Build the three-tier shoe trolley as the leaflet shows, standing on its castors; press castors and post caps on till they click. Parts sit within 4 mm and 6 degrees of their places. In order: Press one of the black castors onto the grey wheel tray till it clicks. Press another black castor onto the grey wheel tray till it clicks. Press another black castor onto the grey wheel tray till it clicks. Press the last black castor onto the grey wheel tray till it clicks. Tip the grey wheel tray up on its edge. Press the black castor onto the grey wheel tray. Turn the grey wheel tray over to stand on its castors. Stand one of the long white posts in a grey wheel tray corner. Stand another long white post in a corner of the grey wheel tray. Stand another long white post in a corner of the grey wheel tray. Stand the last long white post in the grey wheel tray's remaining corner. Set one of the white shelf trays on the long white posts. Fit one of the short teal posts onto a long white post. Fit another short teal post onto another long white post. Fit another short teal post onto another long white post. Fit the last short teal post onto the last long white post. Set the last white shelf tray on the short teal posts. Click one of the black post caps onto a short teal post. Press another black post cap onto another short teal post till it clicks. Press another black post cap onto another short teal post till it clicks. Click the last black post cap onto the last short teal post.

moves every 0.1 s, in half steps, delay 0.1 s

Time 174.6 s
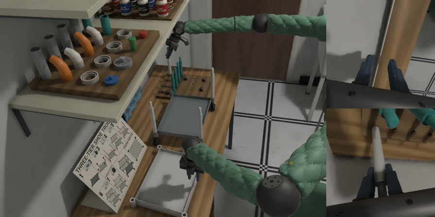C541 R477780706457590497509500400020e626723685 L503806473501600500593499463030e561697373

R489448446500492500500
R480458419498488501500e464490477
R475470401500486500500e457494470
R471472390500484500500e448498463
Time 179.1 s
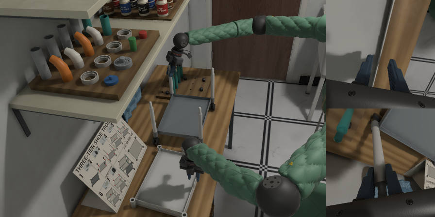C541 R480769634461590480547501412020e623725682 L503806473501600500593499463030e561697374

hold
hold
R503496501500500500520
hold
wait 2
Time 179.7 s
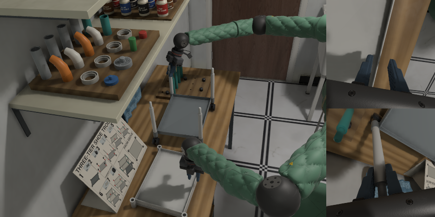C541 R480769634461590480547501412021e623725682 L503806473501600500593499463030e561697373

hold
hold
R504496502 L503498501
R507492505 L503506501
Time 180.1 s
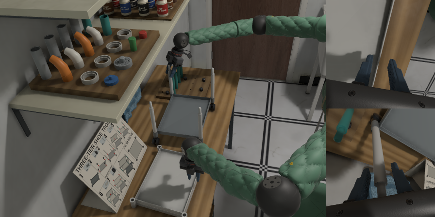C541 R480768634461590480547501412040e623725682 L503806473501600500593499463030e561697373

R513482506499500498500 L503518501
R519460510 L503532501
R527440514 L503544501501498502500
R534428519501498502500 L503544501
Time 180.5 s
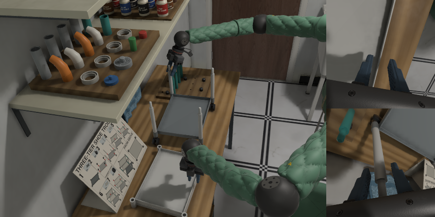C541 R482765635462590480547500412040e625723684 L503810473501600500593499463030e560699374

R536428518501496502503 L502534499
R529444518505492504500 L503518501
R520468514511486507500 L503508501498500501470
R513496511516480512500
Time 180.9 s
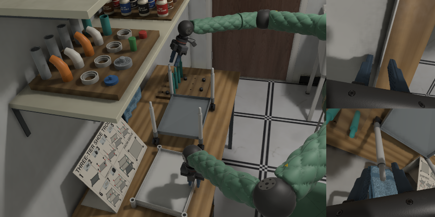C541 R488752639460590480550503413043e630719689 L503818473500600500593500464030e559702376

R508514509520476514500e506502503 L500500500500500500500
R505526509521474516500
R503524510523472516500
R504528507523472516500
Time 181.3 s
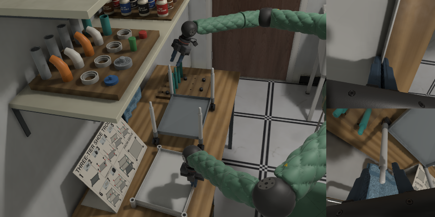C541 R489753641455588485562519424043e633718691 L503819473500600500593500464003e559703376

R503526505523472516500
R504526507522472515500
R505526509524474514500 L503496501
R505528509527474514500 L503490501
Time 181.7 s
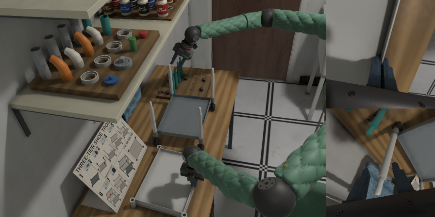C541 R489760642448585490573538443043e637720693 L503819473500600500593500464002e559703376

R504528507529474513500 L503478501
R504526507526474513500 L503458501e494488506
R504526507526474513500 L501440502e499480498
R505524509528476512500 L503422505e499472498
